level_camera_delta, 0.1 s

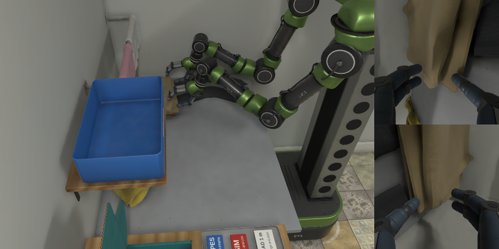R -105 933 1358, -82 57 -4, -56 -82 -11, 53, tips 0 -37 146, 12 32 147, -12 32 147. L -85 933 1156, -82 57 -4, 56 82 11, 49, tips 0 34 146, 12 -32 147, -12 -32 147. Base. Camera 1001, -2 68 73, 100 3 0

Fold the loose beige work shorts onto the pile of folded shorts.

R522502502500500502508t500495500i500500500m500500500 L522502503499500503510t500510500m500500500 B500500500
